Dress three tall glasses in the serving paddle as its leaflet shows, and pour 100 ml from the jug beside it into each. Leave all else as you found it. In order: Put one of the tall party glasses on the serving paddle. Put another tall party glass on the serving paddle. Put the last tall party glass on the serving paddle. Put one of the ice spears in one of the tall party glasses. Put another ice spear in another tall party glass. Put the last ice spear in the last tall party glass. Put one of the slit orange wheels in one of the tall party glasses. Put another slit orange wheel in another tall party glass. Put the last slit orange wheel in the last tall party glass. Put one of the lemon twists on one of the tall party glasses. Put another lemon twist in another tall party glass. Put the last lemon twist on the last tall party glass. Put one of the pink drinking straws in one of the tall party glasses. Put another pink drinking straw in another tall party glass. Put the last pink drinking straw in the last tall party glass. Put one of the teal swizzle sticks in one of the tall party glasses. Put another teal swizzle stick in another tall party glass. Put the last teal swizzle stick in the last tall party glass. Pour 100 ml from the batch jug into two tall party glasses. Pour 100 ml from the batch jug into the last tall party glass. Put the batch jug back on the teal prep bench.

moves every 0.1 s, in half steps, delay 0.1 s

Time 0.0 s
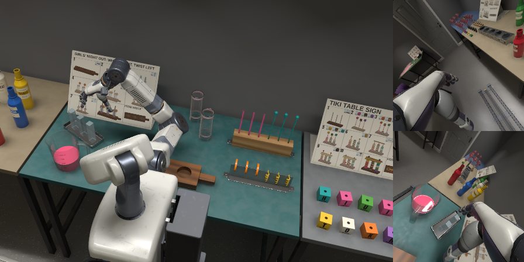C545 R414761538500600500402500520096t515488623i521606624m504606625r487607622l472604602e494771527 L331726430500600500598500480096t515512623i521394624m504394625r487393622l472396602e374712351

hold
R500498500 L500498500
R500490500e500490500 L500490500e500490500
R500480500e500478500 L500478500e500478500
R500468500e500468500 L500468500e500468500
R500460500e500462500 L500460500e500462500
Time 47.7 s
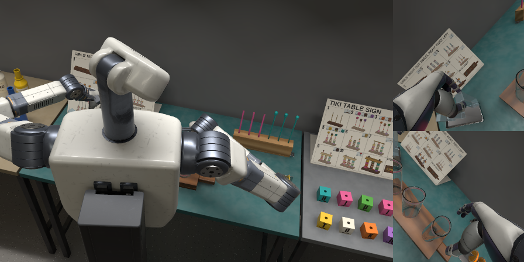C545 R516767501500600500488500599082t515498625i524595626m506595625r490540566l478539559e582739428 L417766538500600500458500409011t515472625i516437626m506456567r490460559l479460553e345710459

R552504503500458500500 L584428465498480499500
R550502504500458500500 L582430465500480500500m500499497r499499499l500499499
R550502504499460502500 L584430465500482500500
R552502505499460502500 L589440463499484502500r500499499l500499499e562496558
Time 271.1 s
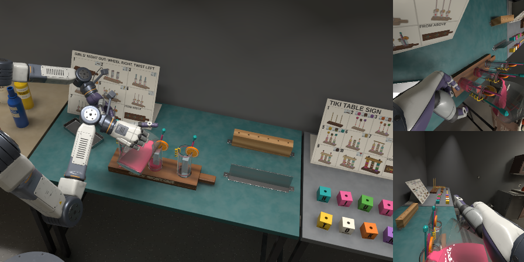C545 R472752488559576528573464442000t566595580i522543561m505547559r487545556l471545553e412762416 L425778536535511407453416473027t515482624i515424626m507456574r490460566l479461559e328722536

R501494503497500503500
R501496503495500502500
hold
hold
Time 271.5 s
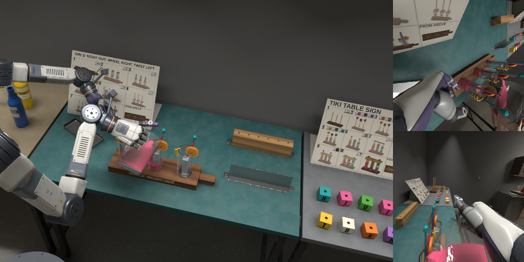C545 R472751488559577525573463443000t566595580i522543561m505547559r487545556l471545553e412761417 L425778536535511407453416473027t515482624i515424626m507456574r490460566l479461559e328722536

R498496499
hold
hold
hold
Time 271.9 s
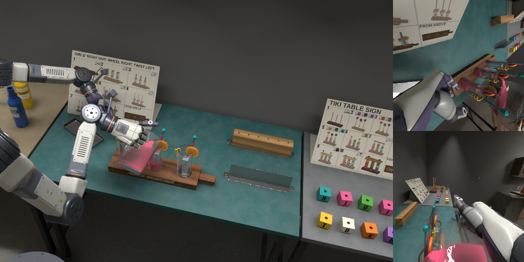C545 R472751488559577525573463443000t566595580i522543561m505547559r487545556l471545553e412761417 L425778536535511407453416473027t515482624i515424626m507456574r490460566l479461559e328722536

hold
hold
R498498499
R498498499499500502500
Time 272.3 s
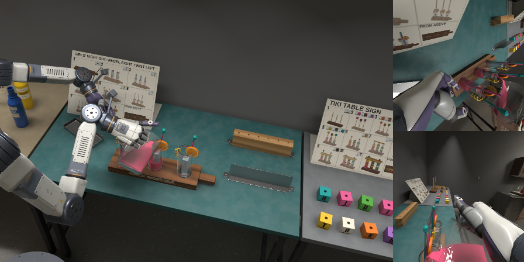C545 R472751488559577525573463443000t566595580i522543561m505547559r487545556l471545553e412761417 L425778536535511407453416473027t515482624i515424626m507456574r490460566l479461559e328722536

hold
hold
hold
R498498499502500501500
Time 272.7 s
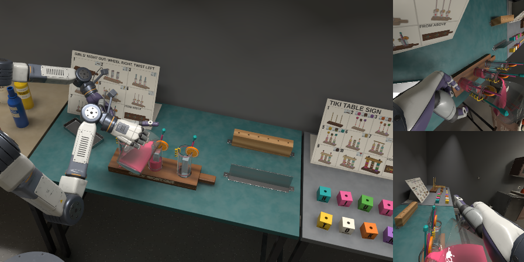C545 R472751488558577525574463443000t566595580i522543561m505547559r487545556l471545553e412761417 L425778536535511407453416473027t515482624i515424626m507456574r490460566l479461559e328722536

R497500497504500500500
R495502492508500497500
R494504487513500494500e497506469
R492504482515500493500
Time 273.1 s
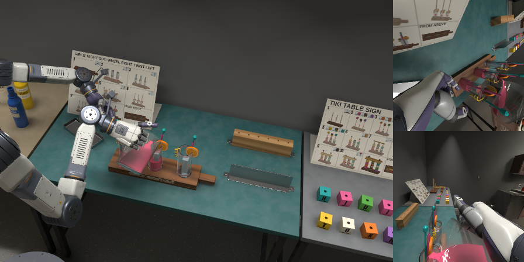C545 R472752488560575529573464442000t566595580i522543561m505547559r487545556l471545553e411762416 L425778536535511407453416473027t515482624i515424626m507456574r490460566l479461559e328722536

R490498475513500494500
R491494469510500497500
R495488464505500498500
R503486463
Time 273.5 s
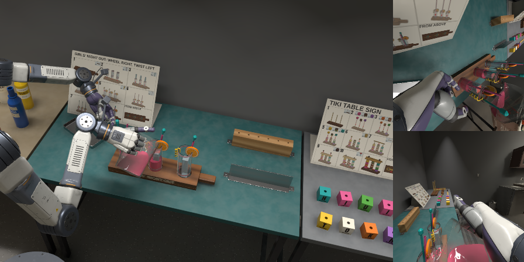C545 R470751483562570535572467438000t566595580i522543561m505547559r487545556l471545553e410763408 L425778536535511407453416473027t515482624i515424626m507456574r490460566l479461559e328722536

R523488468
R542496473
R562500478
R574502481
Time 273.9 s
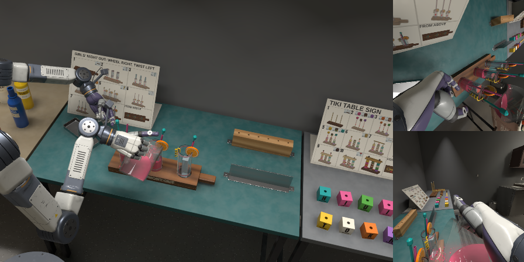C545 R476750477563569535571467439000t566595580i522543561m505547559r487545556l471545553e412763403 L425778536535511407453416473027t515482624i515424626m507456574r490460566l479461559e328722536

R577500482e539486483
R572500485e538486484
R564500490502500501500e531488491
R553500496
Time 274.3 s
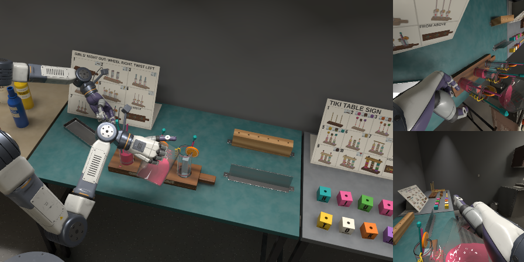C545 R491750473563569535571467439000t566595580i522543561m505547559r487545556l471545553e419760399 L425778536535511407453416473027t515482624i515424626m507456574r490460566l479461559e328722536

R541500505
R529498509
R516498508
R509498504
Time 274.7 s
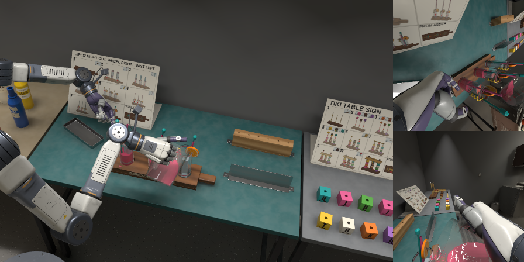C545 R499751474563569536571467438000t566595580i522543561m505547559r487545556l471545553e423758400 L425778536535511407453416473027t515482624i515424626m507456574r490460566l479461559e328722536

R502498501
R500498500
hold
hold
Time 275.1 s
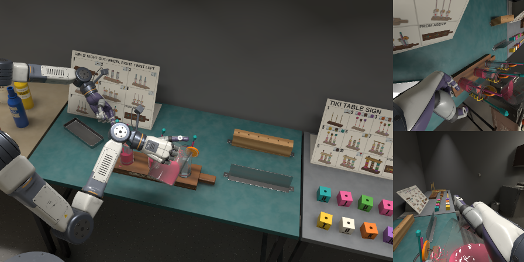C545 R500751475563569536571467438000t566595580i522543561m505547559r487545556l471545553e423758401 L425778536535511407453416473027t515482624i515424626m507456574r490460566l479461559e328722536

hold
hold
hold
hold
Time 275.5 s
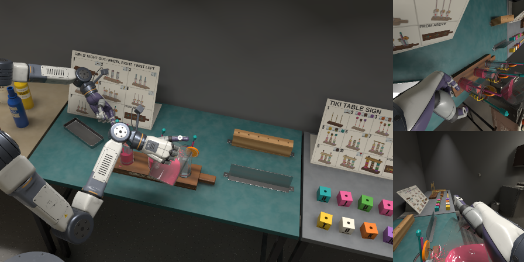C545 R500751475563569536571467438000t566595580i522543561m505547559r487545556l471545553e423758401 L425778536535511407453416473027t515482624i515424626m507456574r490460566l479461559e328722536

hold
hold
hold
hold
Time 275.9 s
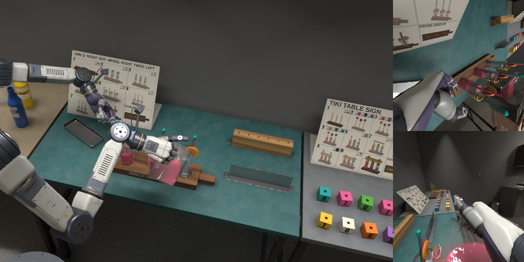C545 R500751475563569536571467438000t566595580i522543560m505547559r487545556l471545553e423758401 L425778536535511407453416473027t515482624i515424626m507456574r490460566l479461559e328722536

hold
hold
R499498502497500501500
R500498504
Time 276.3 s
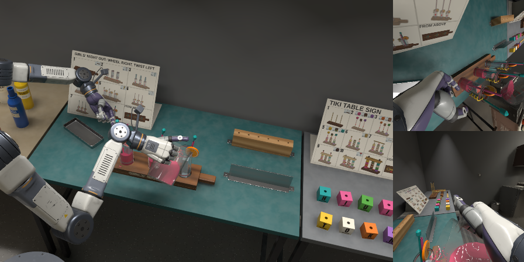C545 R500751475563569536571467438000t566595580i522543560m505547559r487545556l471545553e423758401 L425778536535511407453416473027t515482624i515424626m507456574r490460566l479461559e328722536

R502498511495500502500
R503498516494500504500
R505498521492500505500
R504500523490500505500
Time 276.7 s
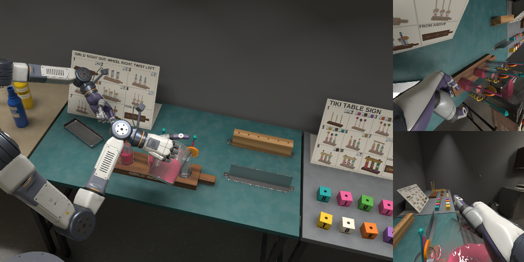C545 R501751477562571534572466439000t566595580i522543560m505547559r487545556l471545553e424758404 L425778536535511407453416473027t515482624i515424626m507456574r490460566l479461559e328722536

R504498523490500505500
R505498521489500507500
R504496517491500507500
R502498511492500505500
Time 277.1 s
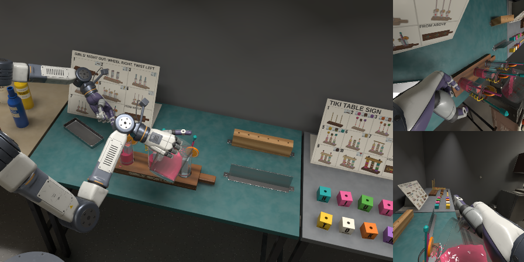C545 R502751481560575529573464441000t566595580i522543560m505547559r487545556l471545553e426756410 L425778536535511407453416473027t515482624i515424626m507456574r490460566l479461559e328722536

R502496507492498503500
R501496503494498504500
R501494503494500504500
Ri500501497
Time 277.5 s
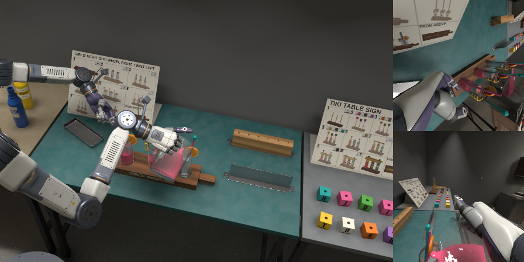C545 R503751483557578525574464444000t566595580i522543560m505547559r487545556l471545553e428755413 L425778536535511407453416473027t515482624i515424626m507456574r490460566l479461559e328722536

R499496502
R499498502497500501500
R499496502495500502500
R499496502
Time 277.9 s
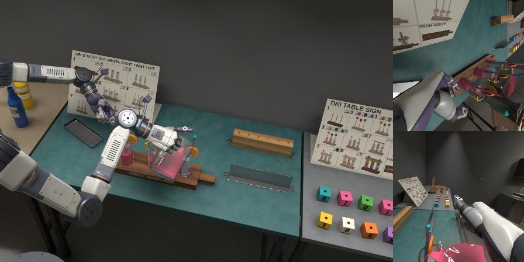C545 R503751483557579524574463444000t566595580i522543560m505547559r487545556l471545553e428755414 L425778536535511407453416473027t515482624i515424626m507456574r490460566l479461559e328722536

R501496503497500503500
hold
R499496502497500503500
R500496500
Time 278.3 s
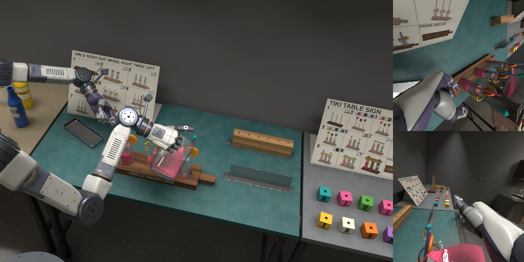C545 R503751484556580522575463445000t566595580i522543560m505547559r487545556l471545553e429754415 L425778536535511407453416473027t515482624i515424626m507456574r490460566l479461559e328722536

R499496502496500500500
R500496500496500500500
R499496502497500503500
R501496503497500503500
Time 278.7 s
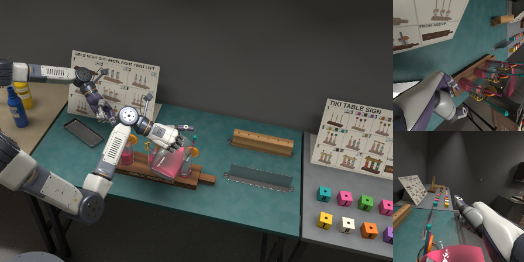C545 R503751484556581520575462446000t566595580i522543560m505547559r487545556l471545553e429754416 L425778536535511407453416473027t515482624i515424626m507456574r490460566l479461559e328722536

hold
R499496502497500501500
R500496500497500503500
R499496502e496500509
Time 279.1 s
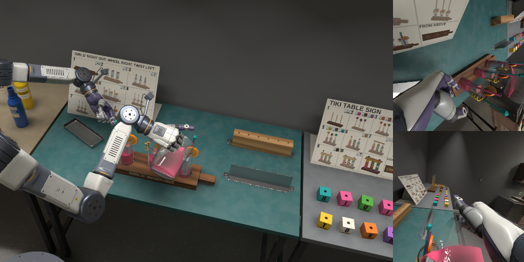C545 R503750484555582519575462446000t566595580i522543560m505547559r487545556l471545553e430754417 L425778536535511407453416473027t515482624i515424626m507456574r490460566l479461559e328722536

R501496503497500503500e489504513
Re486506514
R499496502496500500500
R500496500496500500500
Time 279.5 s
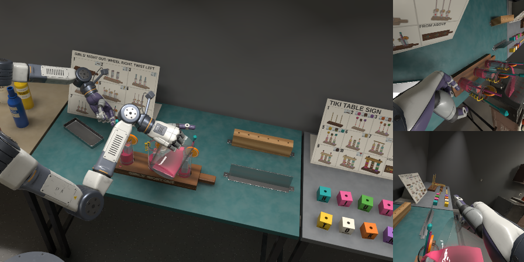C545 R504750485554583518576462447000t566595580i522543560m505547559r487545556l471545553e428754419 L425778536535511407453416473027t515482624i515424626m507456574r490460566l479461559e328722536

hold
R500498500497500503500
hold
hold
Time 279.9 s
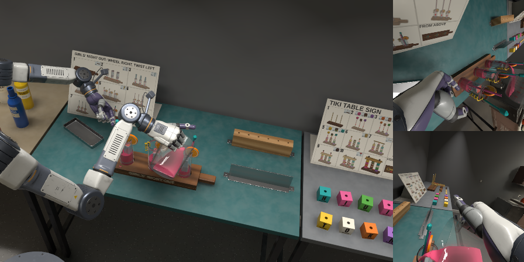C545 R504750485553583516576461448000t566595580i522543560m505547559r487545556l471545553e428754420 L425778536535511407453416473027t515482624i515424626m507456574r490460566l479461559e328722536

hold
hold
hold
hold
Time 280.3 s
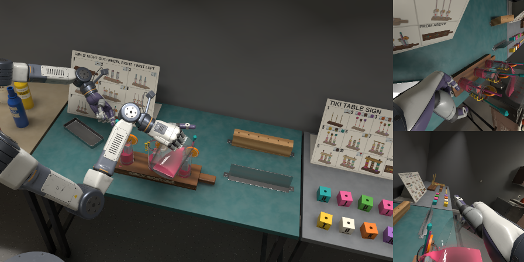C545 R504750485553583516576461448000t566595580i522543560m505547559r487545556l471545553e428754420 L425778536535511407453416473027t515482624i515424626m507456574r490460566l479461559e328722536

hold
R499496502
R500496504497500503500
R500496504495500502500
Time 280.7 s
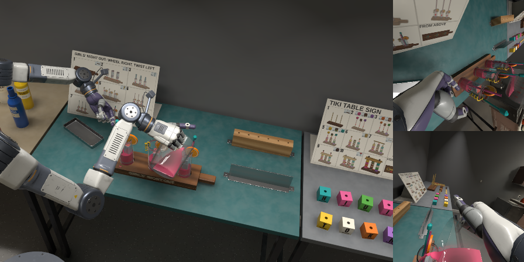C545 R504750485553583516576461448000t566595580i522543560m505547559r487545556l471545553e429754420 L425778536535511407453416473027t515482624i515424626m507456574r490460566l479461559e328722536

R501496503495500502500
hold
hold
hold
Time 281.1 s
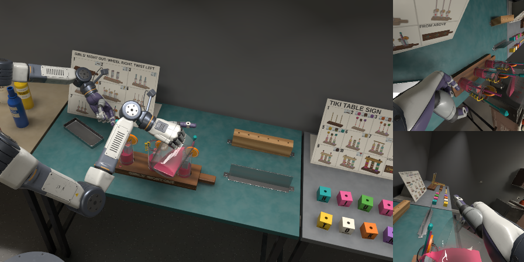C545 R504749485552584513577461449000t566595580i522543560m505547559r487545556l471545553e429753422 L425778536535511407453416473027t515482624i515424626m507456574r490460566l479461559e328722536

hold
hold
hold
hold
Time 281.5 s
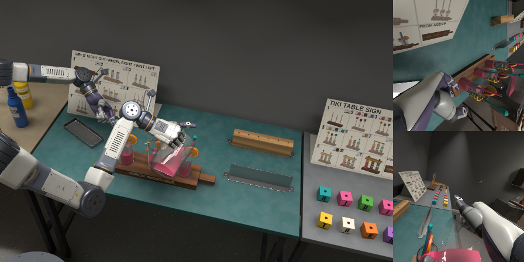C545 R504749485552584513577461449000t566595580i522543560m505547559r487545556l471545553e429753421 L425778536535511407453416473027t515482624i515424626m507456574r490460566l479461559e328722536

R499500497503500499500
R496500494505500498500
R493502489510500495500
R492500486513500494500
